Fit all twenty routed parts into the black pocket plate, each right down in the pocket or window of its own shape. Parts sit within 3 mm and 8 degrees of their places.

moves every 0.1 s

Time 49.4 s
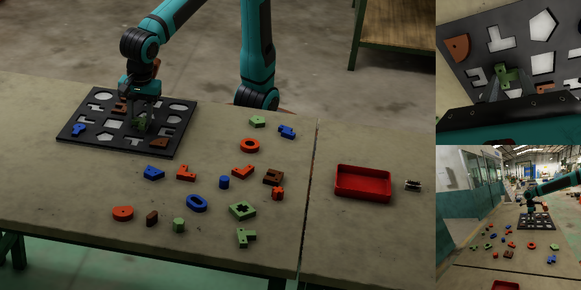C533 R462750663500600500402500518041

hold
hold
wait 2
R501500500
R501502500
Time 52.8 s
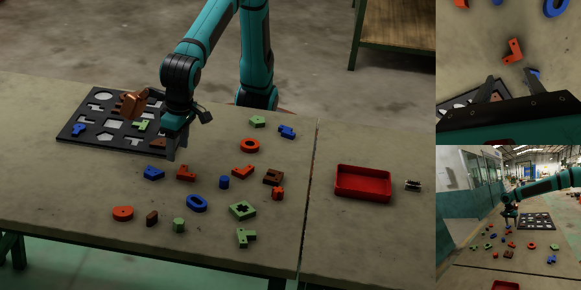C533 R492745618500600501464501407062

R516509479499480500500
R510511488
R505509494
R503504498499498499500
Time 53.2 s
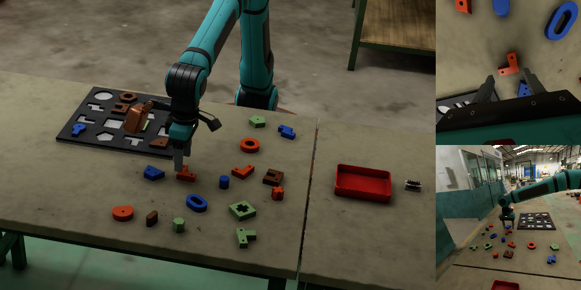C533 R495748613499600500477500403062

R502501500
hold
R501499501500500500500
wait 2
R501501501
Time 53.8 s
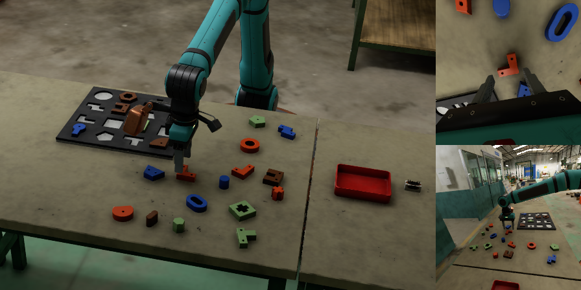C533 R495749613500600500478500402062

R501505501
R501509501500499500500
R501512501
R501513501
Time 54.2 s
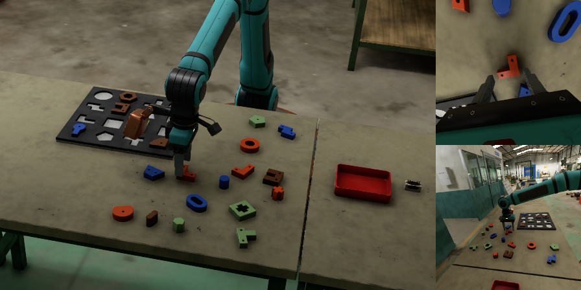C533 R495752613500600500479500402062

R501511501
R501508501
R500505501500500500460
R500502501500500500460
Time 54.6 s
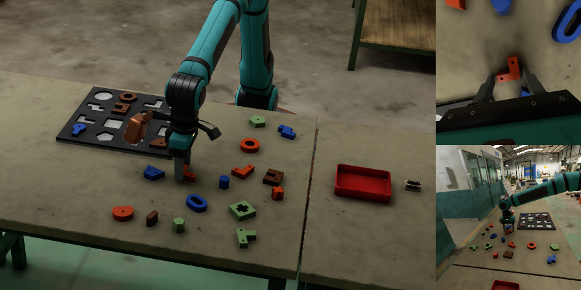C533 R495755613500600500479500402050

R500501501500500500460
R501500501500500501490
R501500501500500501490
R501496501500500500490
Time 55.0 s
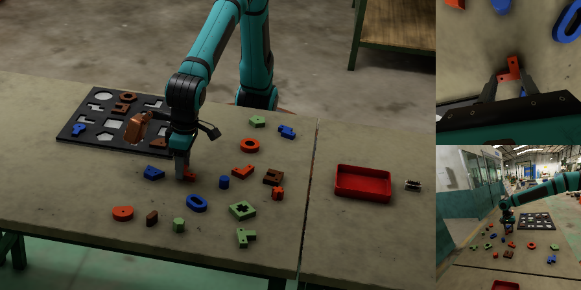C533 R495755613500600500479500402047

R501490501500500500500
R499481506500497500500
R496471514500492500500
R491467529500484500500
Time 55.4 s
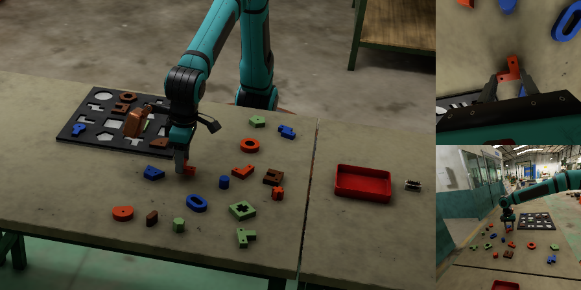C533 R494750615500600500484500401047

R486469544500476500500
R481476557500469500500
R479484564500465500500
R478490567500463500500
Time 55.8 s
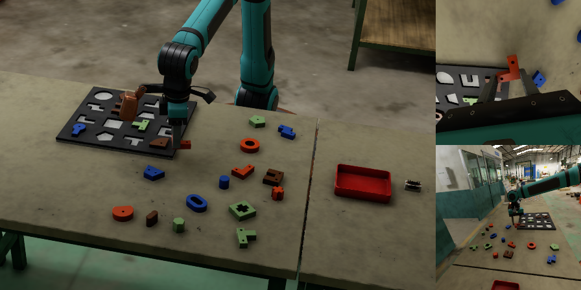C533 R488743633500600500517500402047

R478494568500462501500
R477497568500462501500
R478498568500462501500
R477498568500462500500
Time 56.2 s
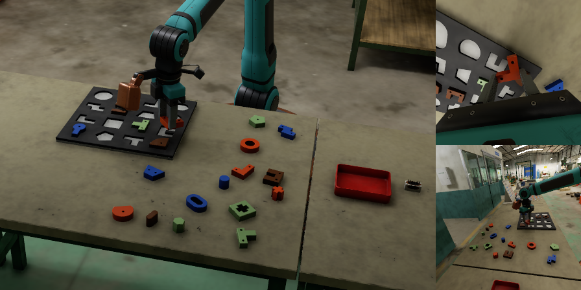C533 R481742654500600500556500417047

R478498569500462500500
R478499569500462500500
R478500569500462500500
R479503566501463501500
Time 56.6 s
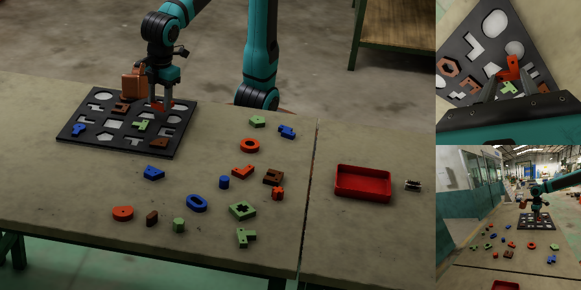C533 R474742676500600499585499448047

R480506562501465501500
R483511552501470501500
R487515541500477500500
R491517528500485500500
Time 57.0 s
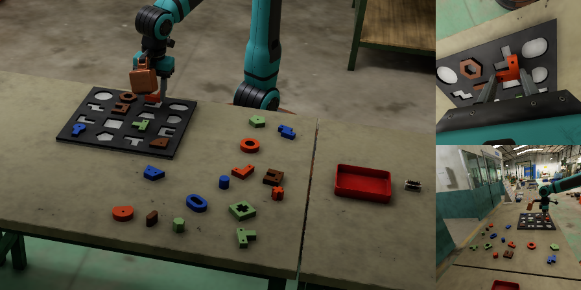C533 R468746692500600500597500477047

R496516516
R499511507
hold
hold
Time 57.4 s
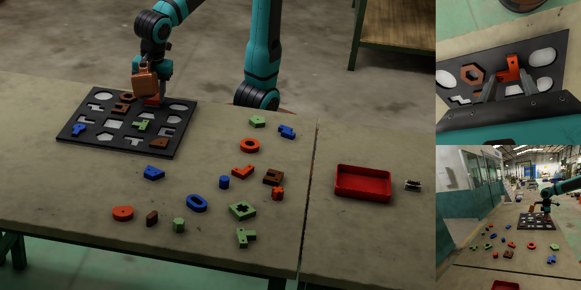C533 R468750695500600500598500482047

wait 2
R501499501
R501500501
R500502501
R500504501
R501505501
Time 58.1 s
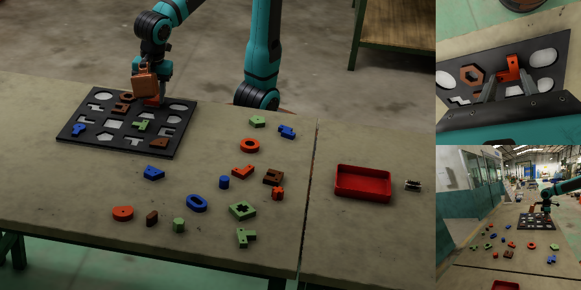C533 R467751695500600500598500482047

R501506501
R501506501
hold
R501502501
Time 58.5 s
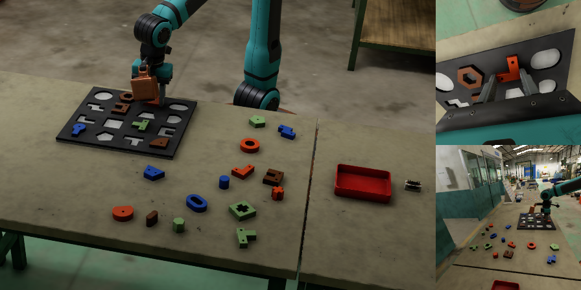C533 R467753695500600500598500482047

hold
hold
R501499501
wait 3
R501499501500500500510
R501499501500500500506
hold
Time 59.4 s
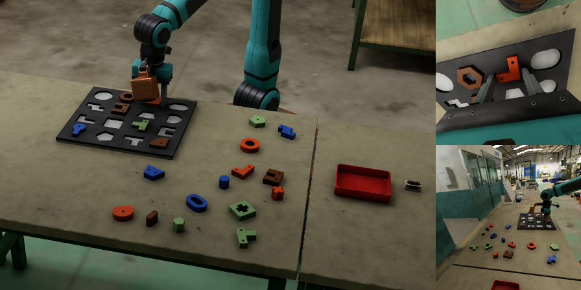C533 R468753695500600500598500482053

hold
R501497501
R501493501
R503488500
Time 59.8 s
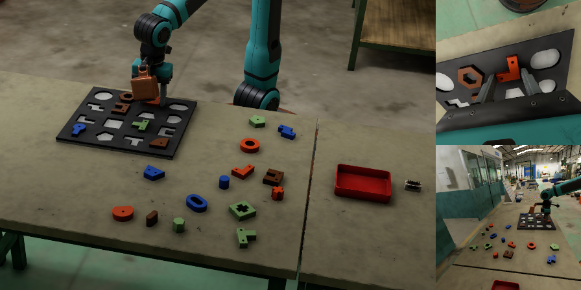C533 R468752695500600500598500482053

R512481499500499500500
R525476497500498500504
R542476494500497500500
R557481492500496500508
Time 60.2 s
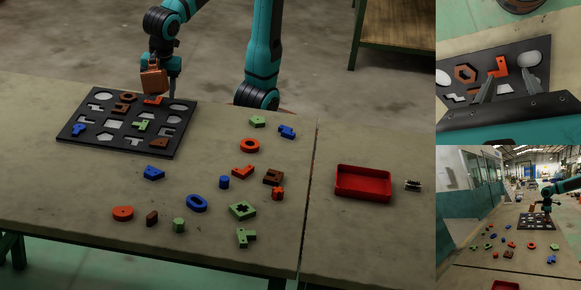C533 R476746693500600500599500484061

R566488491500495500500
R570493490500495500500
R572497490500495500500
R573499490500495499500
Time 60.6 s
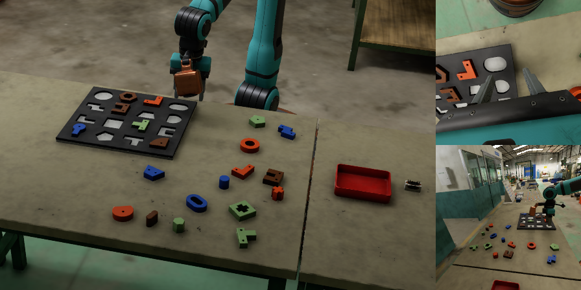C533 R498744689499600500599501489061

R573499490499495499500
R572499490499494499500
R572500490500494499500
R572500490500495499500
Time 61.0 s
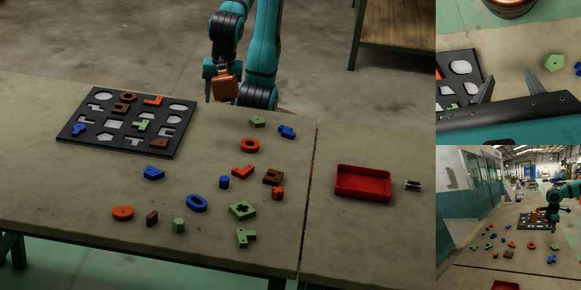C533 R520744686499600500600501496061

R569501491500495499500
R564503492500496499500
R554506493500496499500
R544509494
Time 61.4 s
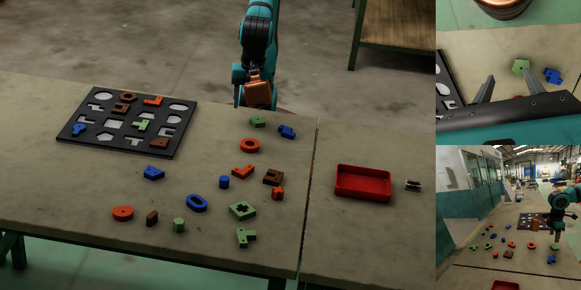C533 R540745683499600501600501500061

R529511496499498499500
R517512498
hold
hold
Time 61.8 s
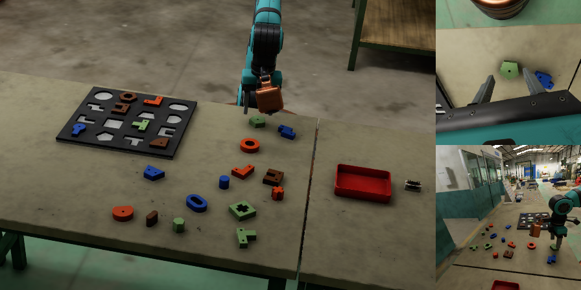C533 R546748682500600500600500502061

hold
R500500501
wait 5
R499500501
hold
hold
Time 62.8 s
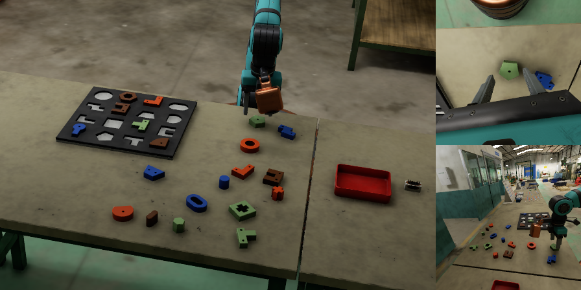C533 R546749682500600500600500502061

hold
R500502500
R500506500
R500511500
R500514501
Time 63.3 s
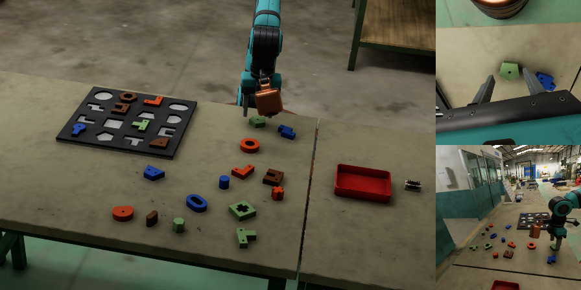C533 R545751681500600500600500502061

R500513501
R500511501500499500500
R500507501
R500504501
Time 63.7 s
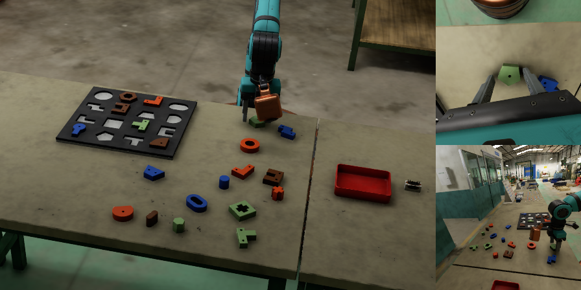C533 R545755682500600500600500502061

hold
hold
R500500501500500500460
R500499501500500500460
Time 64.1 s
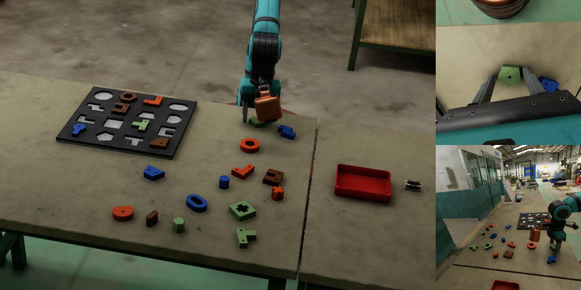C533 R545755682500600500600500503051

R500499500500500500460
R500499500500500500490
R500496501500500500490
R500490501500500500490
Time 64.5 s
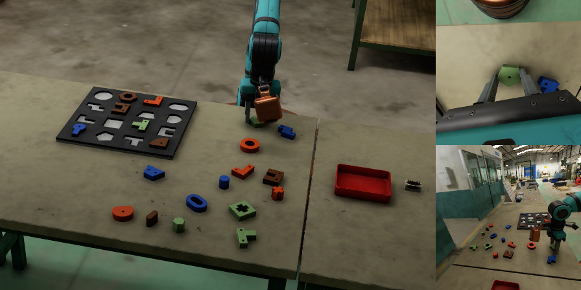C533 R545755681500600500600500503046

R495481500500501500500
R486471496
R472468491500502500500
R456470486500502500500
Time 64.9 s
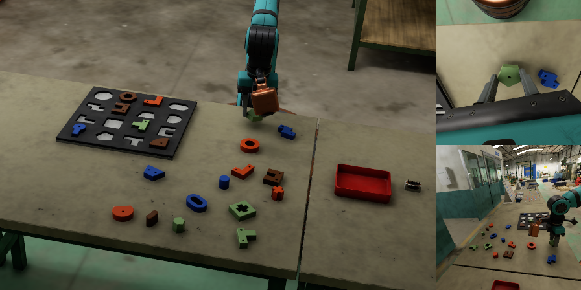C533 R542748680500600500600500502046

R443477482500503500500
R436484480500504500500
R432491480500504501500
R431495479500504501500
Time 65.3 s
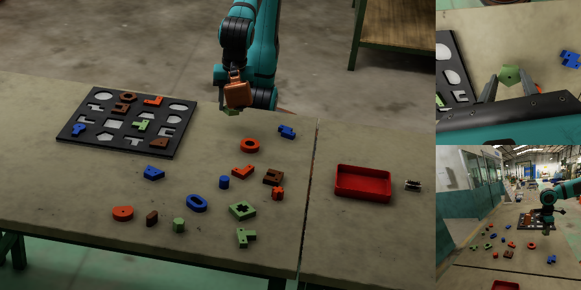C533 R523742674501600500600499498046

R430497479500503501500
R430499479500503501500
R430499479500503501500
R430499479500504501500
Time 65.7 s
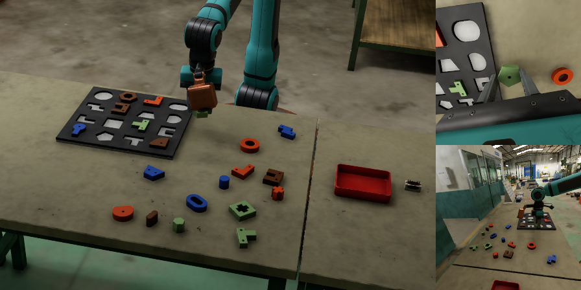C533 R501742668501600500600499494046

R430499478500504501500
R430499478500504501500
R430500479500504501500
R431500479500504501500
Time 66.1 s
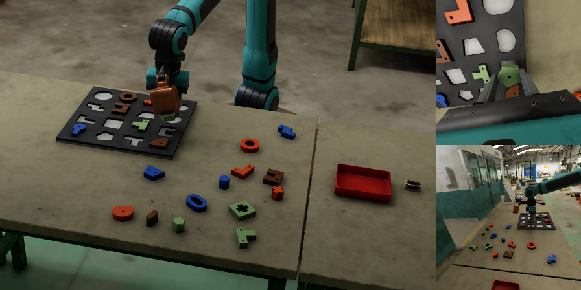C533 R478742661501600500599499489046

R431500479500503501500
R431500478500503501500
R433503479500503501500
R437506480500504501500
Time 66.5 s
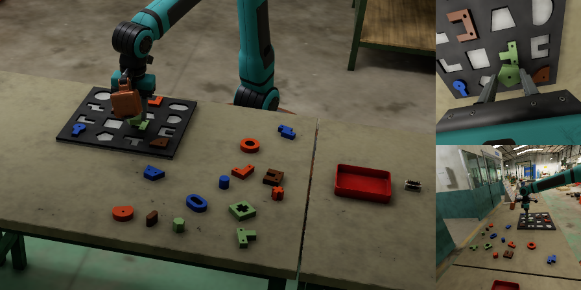C533 R456742654501600500599499486046

R446511483
R456515487
R470517491499501501500
R484516496
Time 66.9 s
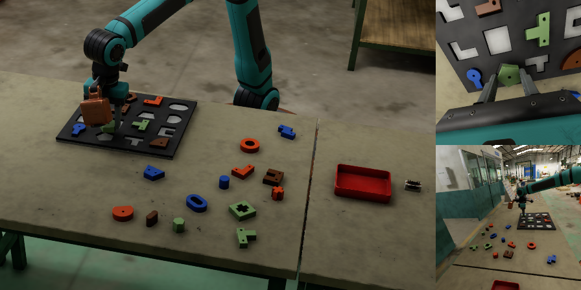C533 R440747649500600500599500483046

R494512498
hold
hold
hold
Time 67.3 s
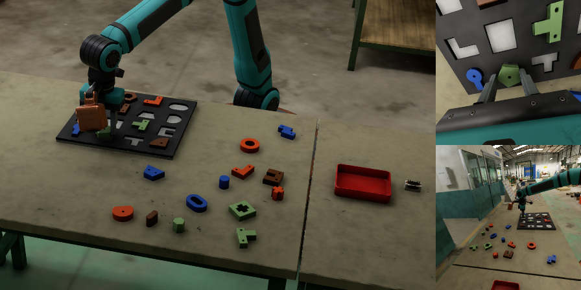C533 R439750648500600500599500483046

hold
hold
hold
hold
R502498501
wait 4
R501500501
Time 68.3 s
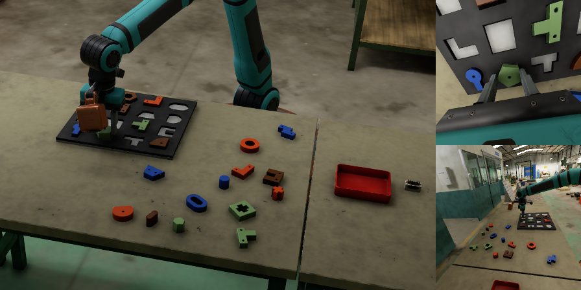C533 R439750648500600500599500483046

R501501501
R501503501
R501505501
R501506501
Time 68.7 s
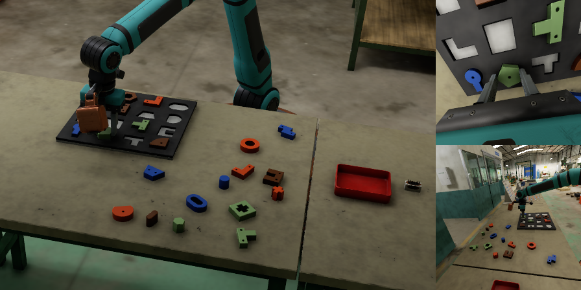C533 R439752649500600500599500483046

R501506501
R501504501
R501502501
hold
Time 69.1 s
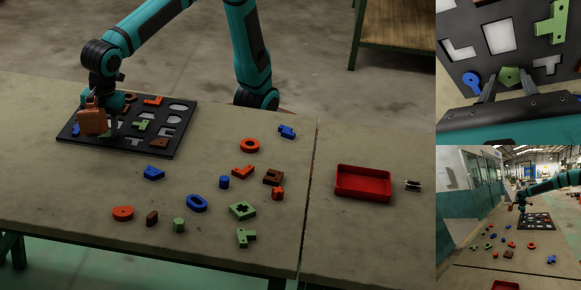C533 R439753649500600500599500483046

hold
R501500501500501500510
R501500501500501500507
hold
hold
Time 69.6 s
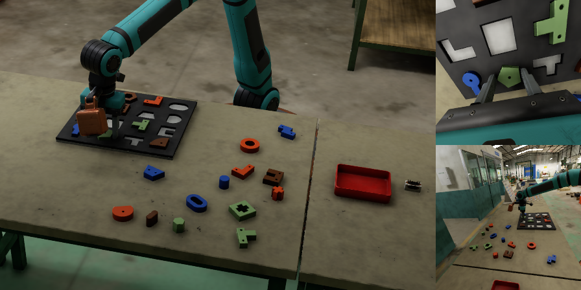C533 R439754649500600500598500482053

R501497501
R501492501
R502484498500501500500
R505477486500506500500
R510473472500512500500
